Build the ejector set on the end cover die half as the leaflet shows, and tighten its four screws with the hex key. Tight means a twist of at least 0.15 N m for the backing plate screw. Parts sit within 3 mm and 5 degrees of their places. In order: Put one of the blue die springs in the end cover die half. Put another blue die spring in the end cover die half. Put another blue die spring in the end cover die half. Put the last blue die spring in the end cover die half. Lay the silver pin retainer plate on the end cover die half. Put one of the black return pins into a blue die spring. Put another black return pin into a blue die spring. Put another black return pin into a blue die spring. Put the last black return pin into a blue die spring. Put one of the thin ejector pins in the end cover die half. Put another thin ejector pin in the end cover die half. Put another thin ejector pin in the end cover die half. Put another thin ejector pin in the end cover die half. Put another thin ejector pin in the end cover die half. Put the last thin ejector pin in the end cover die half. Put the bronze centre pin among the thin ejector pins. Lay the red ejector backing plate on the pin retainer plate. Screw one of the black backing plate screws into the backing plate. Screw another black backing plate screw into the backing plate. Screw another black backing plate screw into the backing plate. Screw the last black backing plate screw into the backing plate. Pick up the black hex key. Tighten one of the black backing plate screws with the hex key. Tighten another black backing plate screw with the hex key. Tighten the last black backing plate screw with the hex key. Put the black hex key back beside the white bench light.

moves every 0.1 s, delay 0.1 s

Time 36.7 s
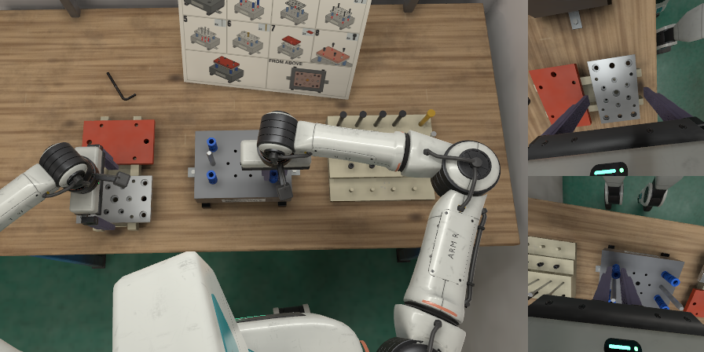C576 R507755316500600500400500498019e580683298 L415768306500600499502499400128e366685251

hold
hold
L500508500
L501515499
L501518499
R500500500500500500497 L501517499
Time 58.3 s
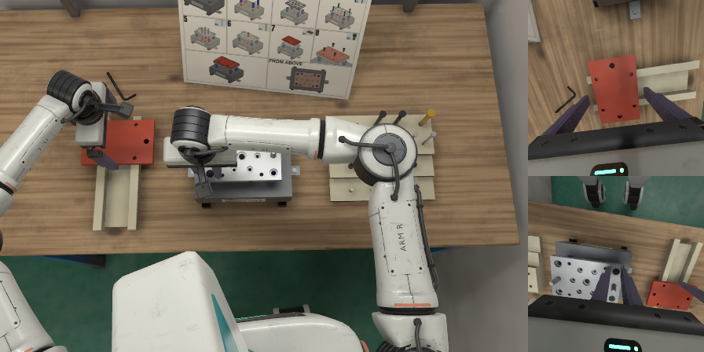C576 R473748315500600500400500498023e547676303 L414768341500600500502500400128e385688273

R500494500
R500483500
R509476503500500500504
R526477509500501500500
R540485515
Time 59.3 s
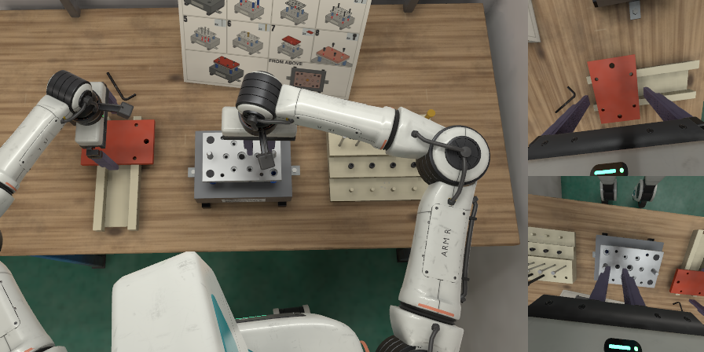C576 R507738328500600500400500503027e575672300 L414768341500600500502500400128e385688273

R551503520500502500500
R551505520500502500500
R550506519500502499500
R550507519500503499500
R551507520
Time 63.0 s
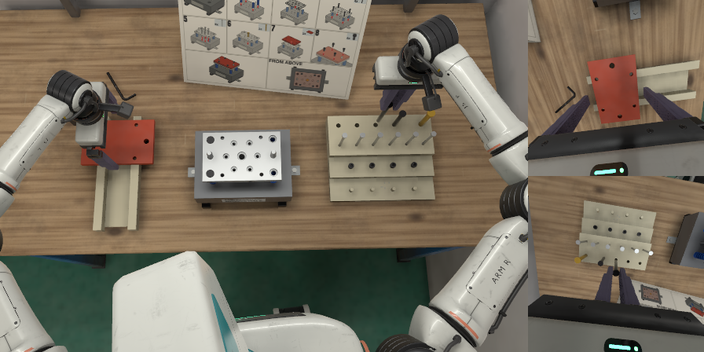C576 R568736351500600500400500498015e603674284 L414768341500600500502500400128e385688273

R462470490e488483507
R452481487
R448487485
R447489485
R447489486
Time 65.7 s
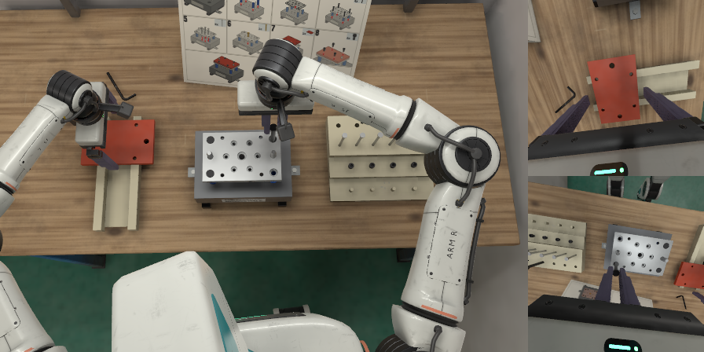C576 R506734334500600499400500498015e573670300 L414768341500600500502500400128e385688273

R500519500
R500517500
R500516500
R500518500
R500519500
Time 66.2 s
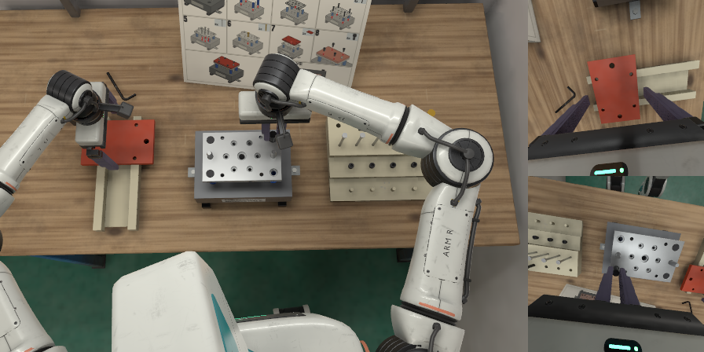C576 R506744334500600499400500498015e573675300 L414768341500600500502500400128e385688273

R500512500
R500504500
hold
hold
R500500500500500500515
R500500500500500500508
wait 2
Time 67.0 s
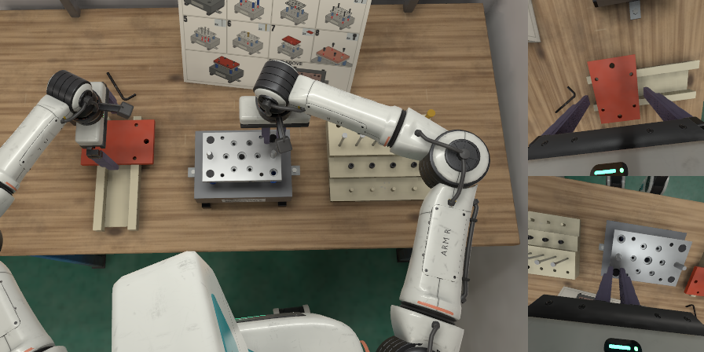C576 R506748334500600500400500498016e573676300 L414768341500600500502500400128e385688273

hold
hold
R500494500
R500483500
R509477502500501500504
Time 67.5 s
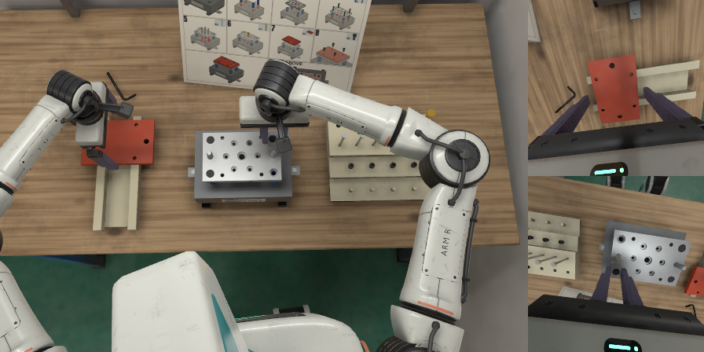C576 R506746334500600500400500498023e573675300 L414768341500600500502500400128e385688273

R526480506
R540489510500502500500
R548499511500503500500
R550504511500503500500
R551506512500503500500e530501485
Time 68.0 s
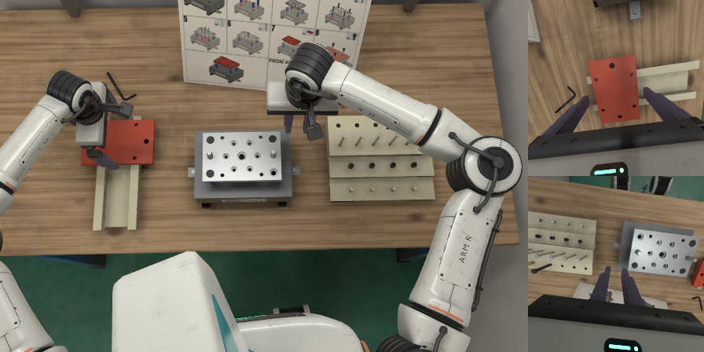C576 R527740339500600500400500502027e588673294 L414768341500600500502500400128e385688273

R551507512
R552506512500503499500
R552506512500503499500
R551506512500503500500
R551506512500503500500
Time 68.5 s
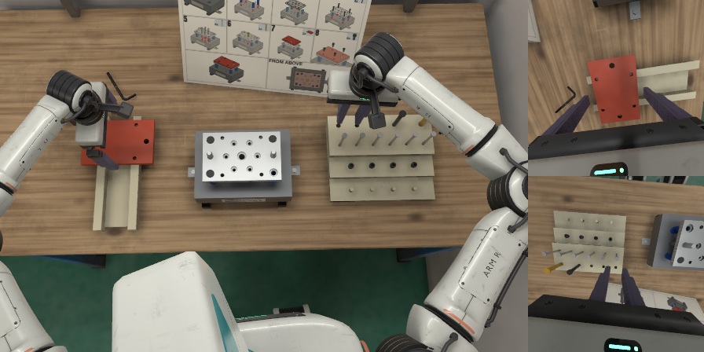C576 R552743345500600500400500506027e601675286 L414768341500600500502500400128e385688273

R551506512500503499500
R548507511500503499500
R542509510
R531511508
R516512504500501499500
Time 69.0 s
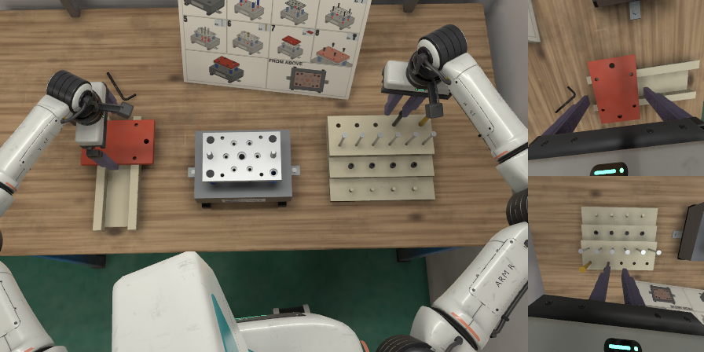C576 R578747350500600499401500511027e607678281 L414768341500600500502500400128e385688273

R506510502
R502507500
R500503500501500500500
hold
hold
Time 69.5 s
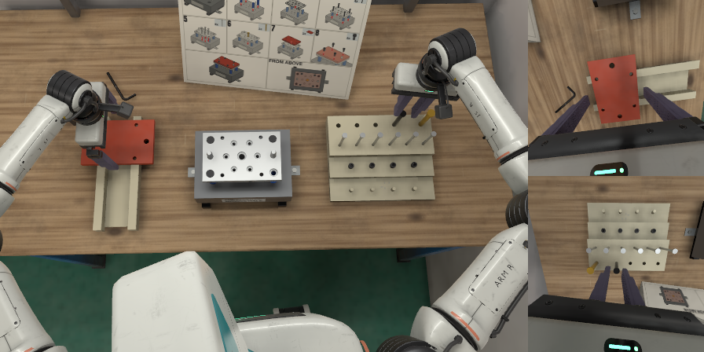C576 R580751351500600500401500512027e607679281 L414768341500600500502500400128e385688273

R499508501
R499515501500500500485
R500512500
hold
hold
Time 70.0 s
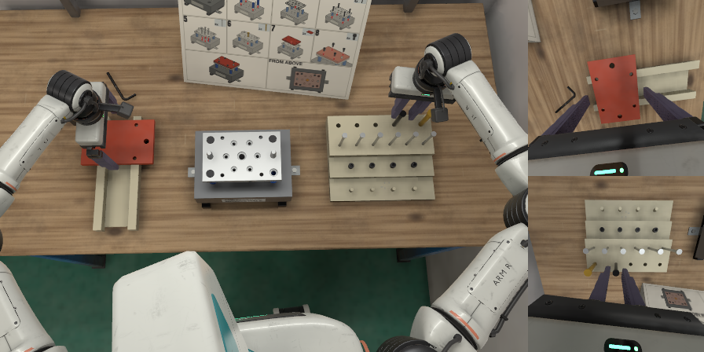C576 R580755351500600500401500512015e606681281 L414768341500600500502500400128e385688273

R500498500e500496501
R500488500e500493500
R499475500500500500496e500490500
R499462500e499486501
R498453499
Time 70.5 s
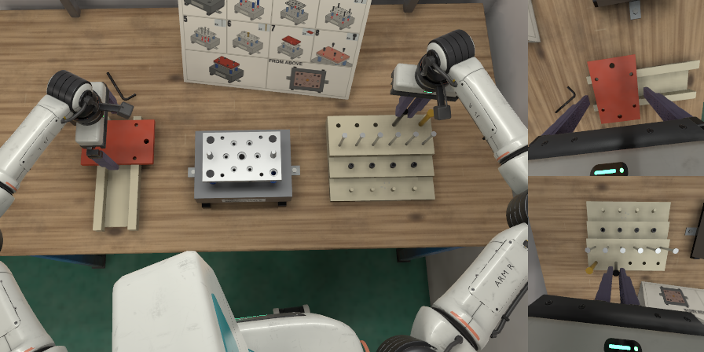C576 R580748351500600500401500512015e607676281 L414768341500600500502500400128e385688273

R489454494
R477461489500499500500
R465474483499498500500
R457485478499497500500
R453491477499497500500
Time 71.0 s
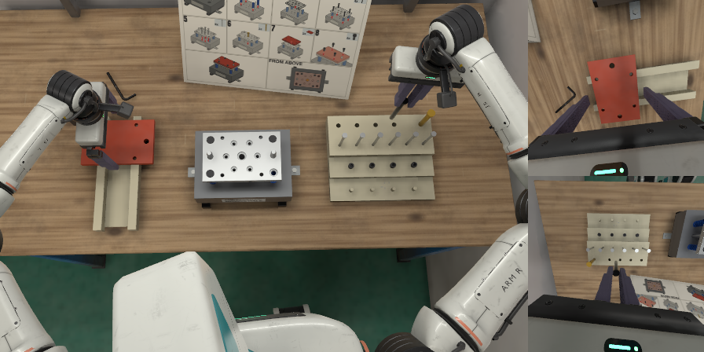C576 R566727345501600500400501509015e605670281 L414768341500600500502500400128e385688273

R453491476500497501500
R453492476500498501500e489491508
R453492477499498501500
R452492477499497501500
R452492476500497500500
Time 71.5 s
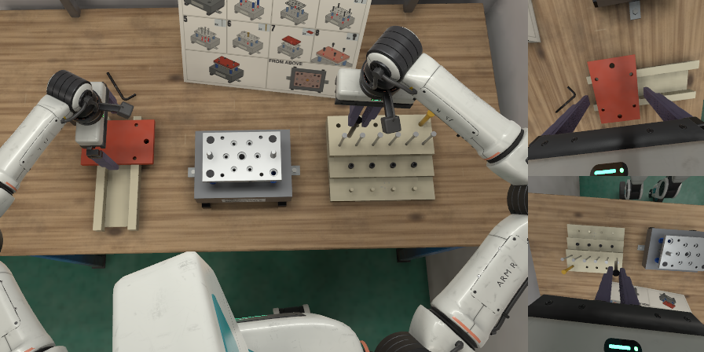C576 R543723333500600500400500505015e599666286 L414768341500600500502500400128e385688273

R453491476500497500500
R453491476
R453492477499498501500
R454494478500497501500e471489512
R462501482
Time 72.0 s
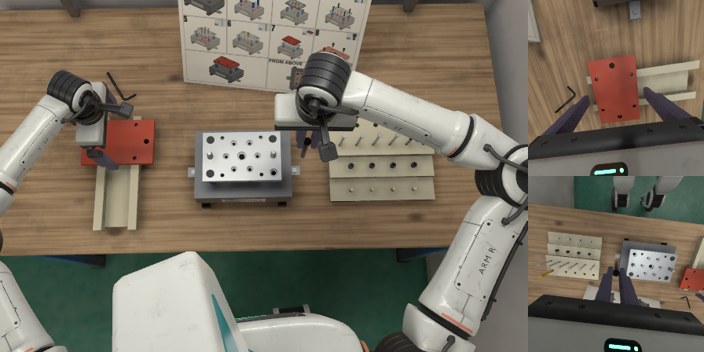C576 R517719320500600500400500500015e584662294 L414768341500600500502500400128e385688273

R473509486500498501500
R486512492
R495510498
R499507500
R500504500
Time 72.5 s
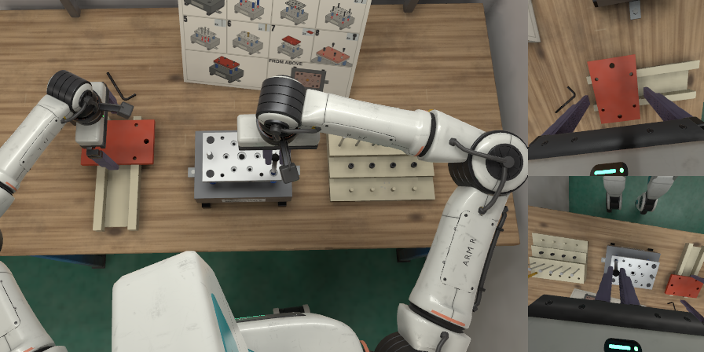C576 R507723316500600500400500498015e579663296 L414768341500600500502500400128e385688273

hold
R501501500
hold
R500500500
hold
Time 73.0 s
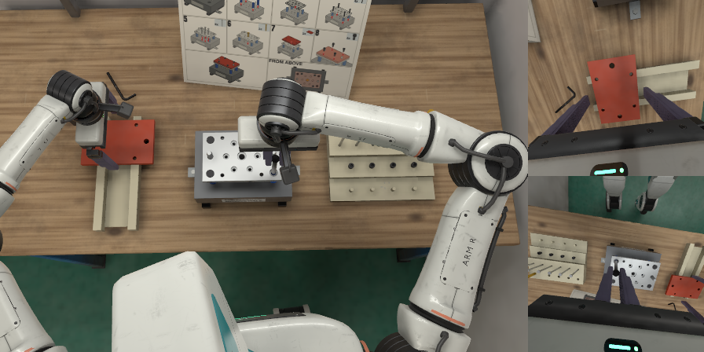C576 R507724315500600500400500498015e580663296 L414768341500600500502500400128e385688273

hold
R500502500
R500505499
R501509499
R501511499
R500516500
R499520500
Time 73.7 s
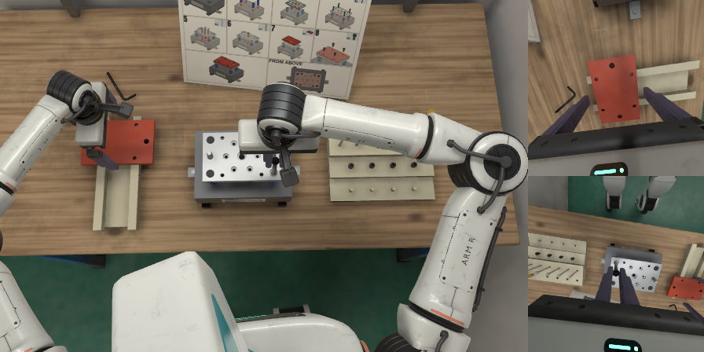C576 R507730315500600500400500498015e580666297 L414768341500600500502500400128e385688273

R499521500
R500520500
R500517500
R500514500
R500513500
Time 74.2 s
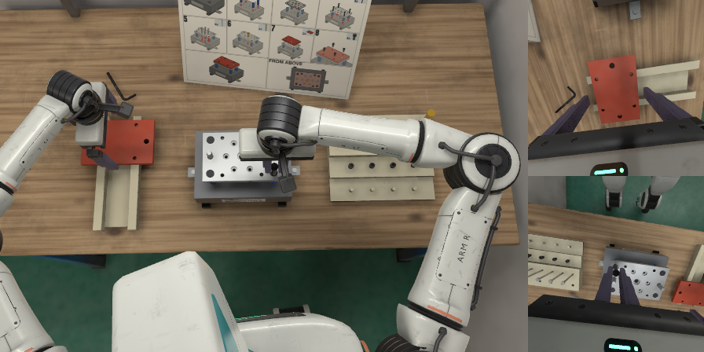C576 R507739315500600500400500498015e580671298 L414768341500600500502500400128e385688273

R500515500
R500517500
R500516500
R500510500
hold
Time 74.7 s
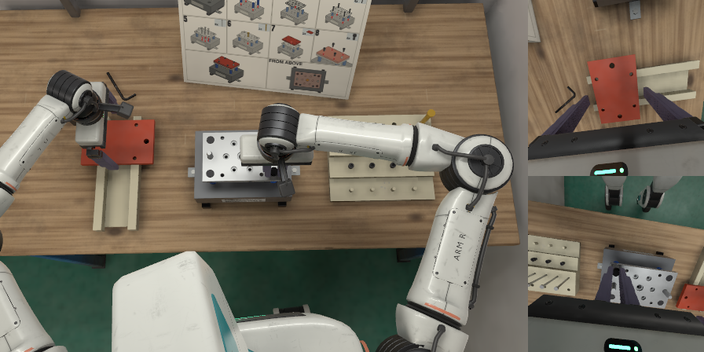C576 R507747315500600500400500498015e580675298 L414768341500600500502500400128e385688273

R500500500
hold
R500500500500500500514
R500500500500500500508
hold
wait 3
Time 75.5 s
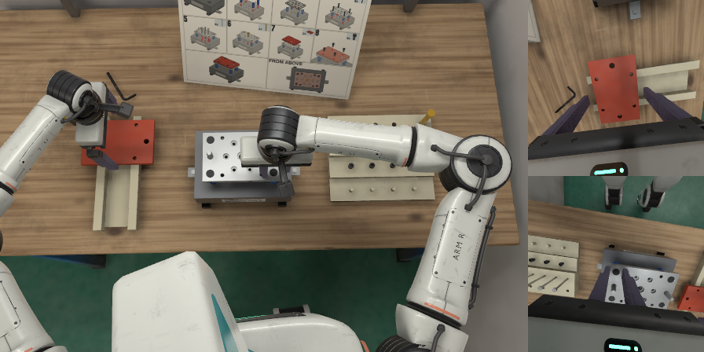C576 R507748315500600500400500498023e580675298 L414768341500600500502500400128e385688273

R500498500
R500490500
R502481501e499487499
R512477507
R525480515
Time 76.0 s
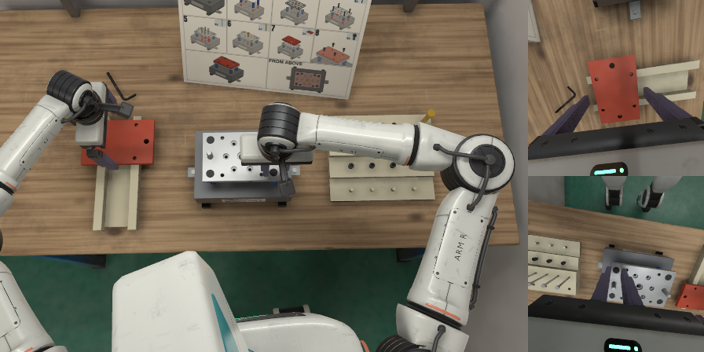C576 R508742316500600500400500498023e582671297 L414768341500600500502500400128e385688273

R535492520
R541502523
R542509524
R542511524500500499500
R542512524
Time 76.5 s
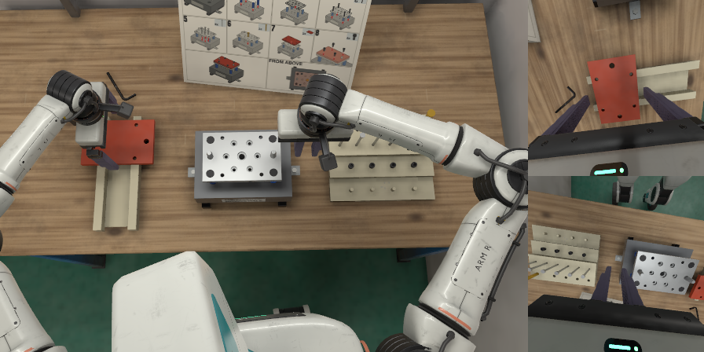C576 R528741327499600500400499498023e595673290 L414768341500600500502500400128e385688273

R541512524
R535513520
R526515515
R515513509
R506511504
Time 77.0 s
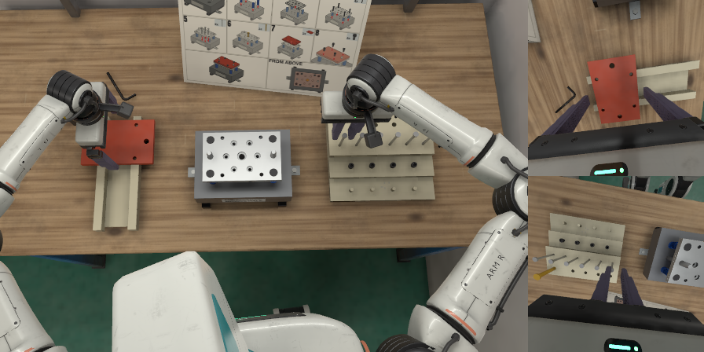C576 R546748338500600500400500498023e601677286 L414768341500600500502500400128e385688273

R502507501
R501504500
R500502500
hold
hold
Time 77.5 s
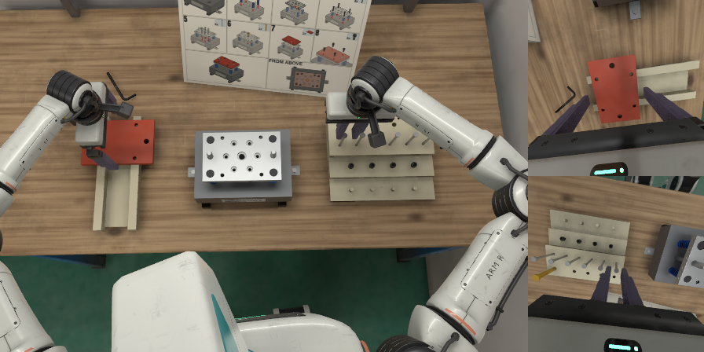C576 R547751338500600500400500498023e601678286 L414768341500600500502500400128e385688273

R499508500
R499515501500500500486e497501502
R499511501e498502502
Re500501500
R500500500
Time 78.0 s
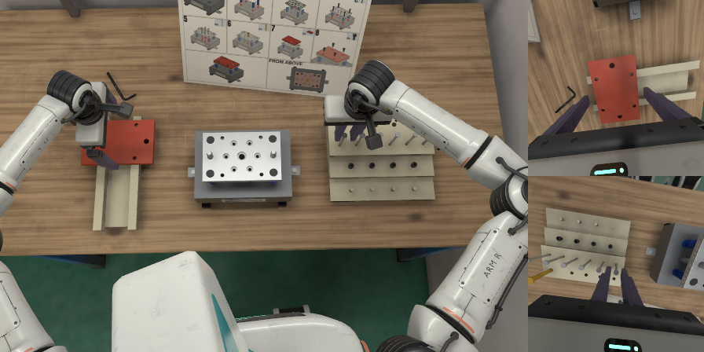C576 R547755338500600500400500498011e600679287 L414768341500600500502500400128e385688273

R500499500
R500488500
R500474500
R500460500
R498452500
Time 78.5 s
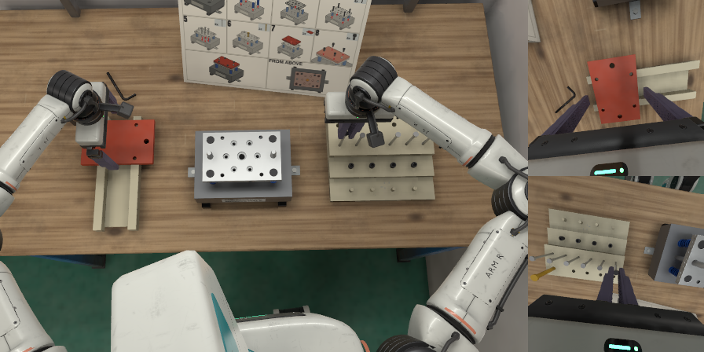C576 R547747338500600500400500498011e601675286 L414768341500600500502500400128e385688273

R486453499
R472460497
R459472495e473482515
R451481494
R447485494
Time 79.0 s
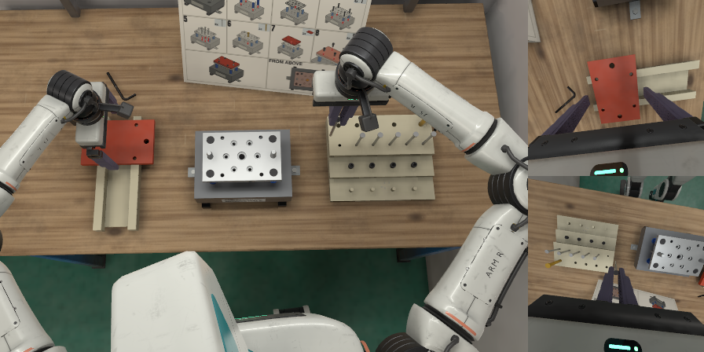C576 R533727337500600500400500498011e590666292 L414768341500600500502500400128e385688273

R447486494
R447488494
R446490494
R446491494
R447493494
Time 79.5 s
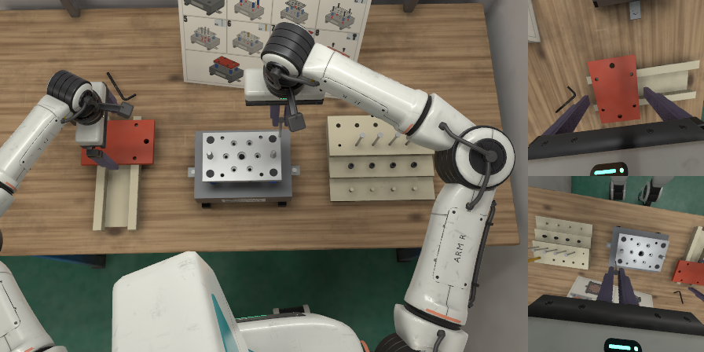C576 R501719334501600500400501498011e567662300 L414768341500600500502500400128e385688273

R455501495
R465509496
R480512498
R493511500
R499508501
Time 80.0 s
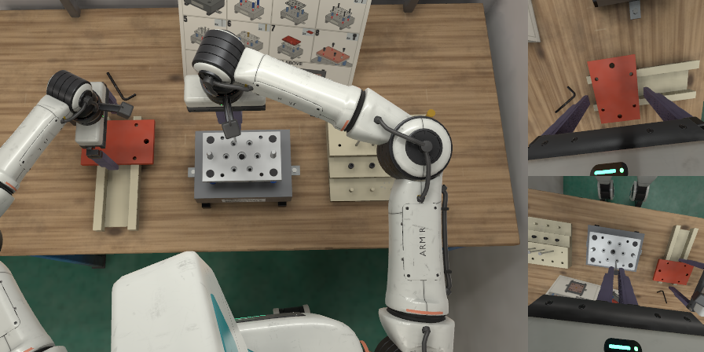C576 R485722332501600500400501498011e553663301 L414768341500600500502500400128e385688273

R500504500
R500502500e502497499
hold
hold
hold
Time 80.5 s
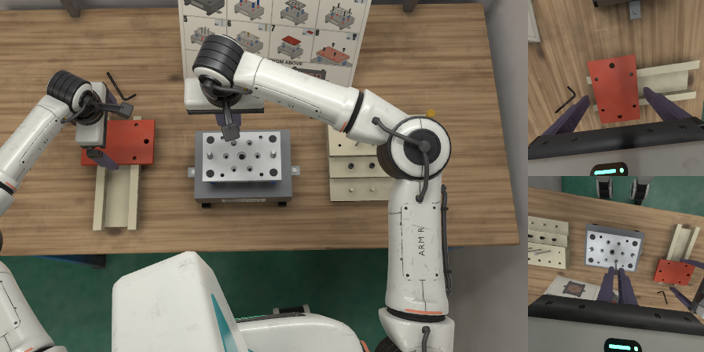C576 R485724332500600500400500498011e553663301 L414768341500600500502500400128e385688273

hold
R500503499
R500506499
R500509500
R500511500
R500515500
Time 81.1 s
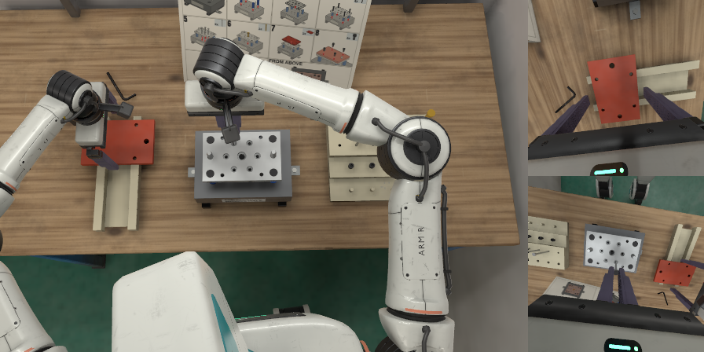C576 R485728332500600500400500498011e554664302 L414768341500600500502500400128e385688273

R500519500
R500522500
R500521501
R500517500
R500513500
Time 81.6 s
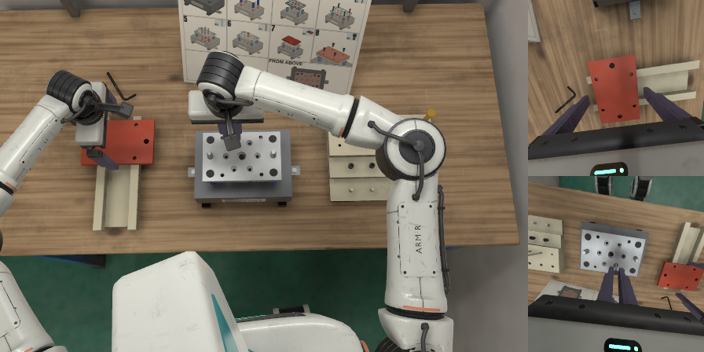C576 R485738332500600500400500498011e554670303 L414768341500600500502500400128e385688273

R500514500
R500516500
R501517500
R500516500
R500510500
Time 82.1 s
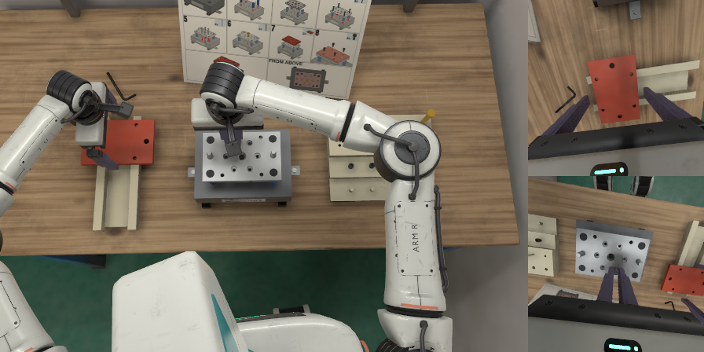C576 R485747332500600500400500498011e554674303 L414768341500600500502500400128e385688273

R500503500
hold
R500500500
R500500500500500500508
hold
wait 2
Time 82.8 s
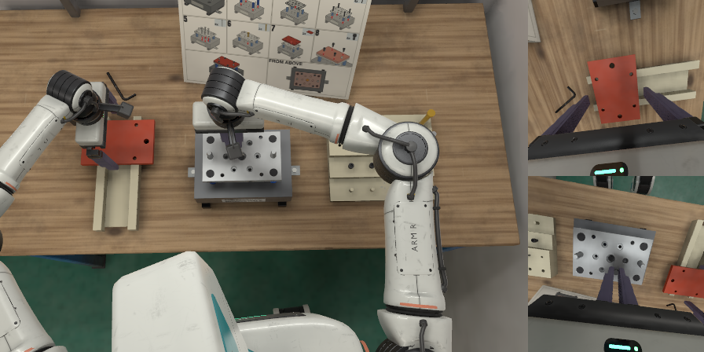C576 R485748332500600500400500498019e554674303 L414768341500600500502500400128e385688273

hold
hold
R501498500500500500504
R505490501
R512481501
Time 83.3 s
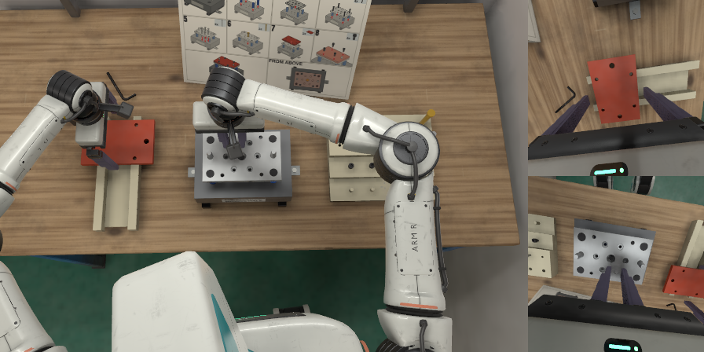C576 R486746332500600500400500498023e555674303 L414768341500600500502500400128e385688273

R529479503
R545483504
R553490505
R554497505
R554502505
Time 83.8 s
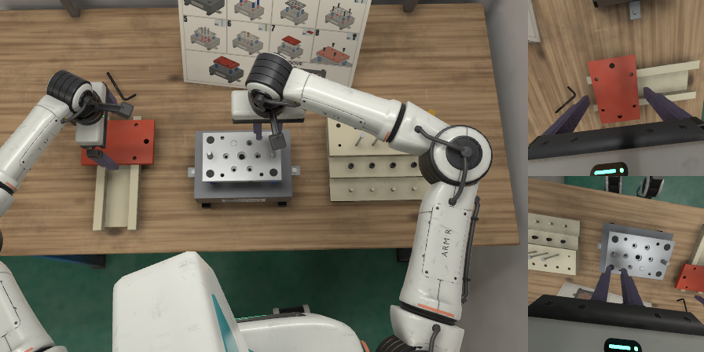C576 R509739334500600500400500498023e576670299 L414768341500600500502500400128e385688273

R554505505e541500484
R554508505
R554509505
R554510505
R553510506
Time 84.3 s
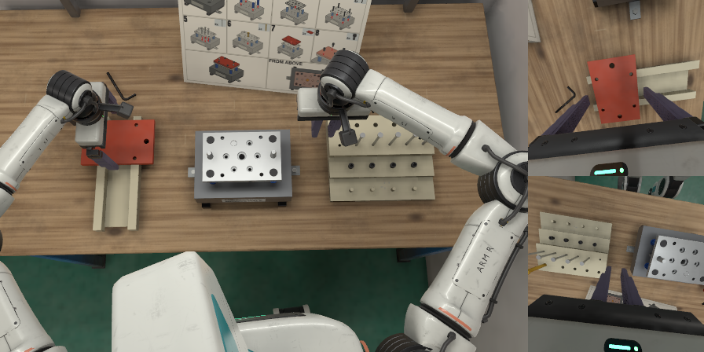C576 R541743337500600500400500498023e597673289 L414768341500600500502500400128e385688273

R549511505
R542512504
R527513503
R512513501
R504510500
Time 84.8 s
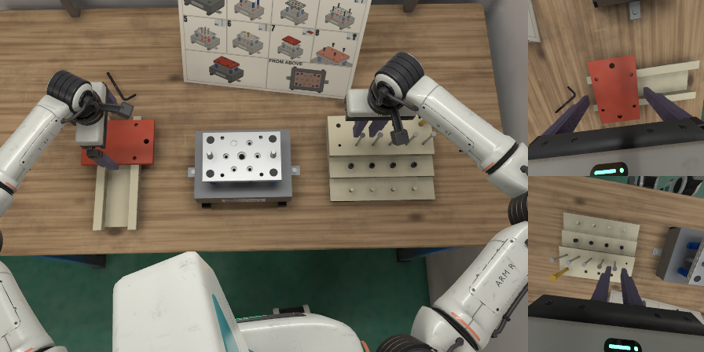C576 R557750338500600500400500498023e606676282 L414768341500600500502500400128e385688273

R501506500
hold
hold
hold
R499508501
R499514501500500500486
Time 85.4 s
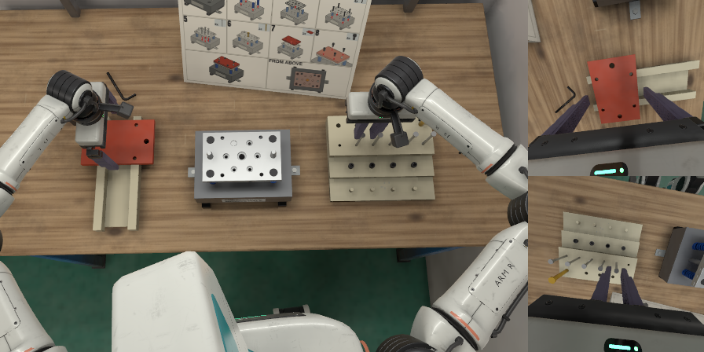C576 R557752338500600500400500498023e606677282 L414768341500600500502500400128e385688273

R499511501
hold
hold
R500499500
R500489500
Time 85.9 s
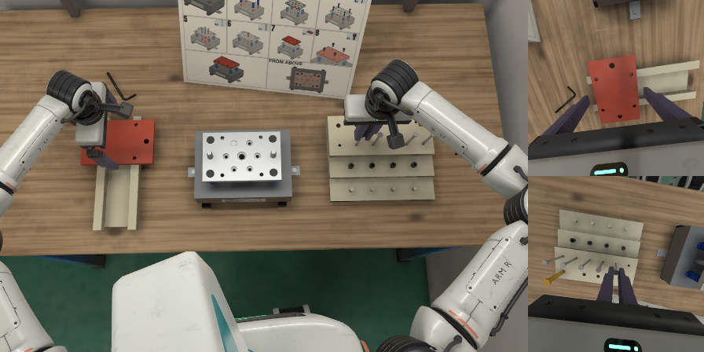C576 R557755339500600500400500498011e605678282 L414768341500600500502500400128e385688273

R500476500
R500462500e500484499
R498454499e499480499
R489453498e494481503
R478459496e488483508
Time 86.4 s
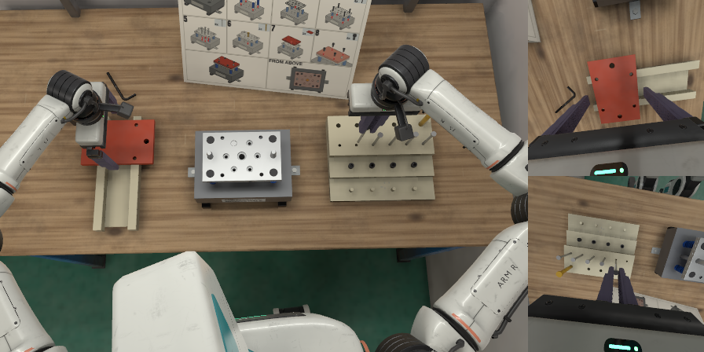C576 R555735338500600500400500498011e605670282 L414768341500600500502500400128e385688273

R466469494
R456479491
R451484490
R450484490
R451485491
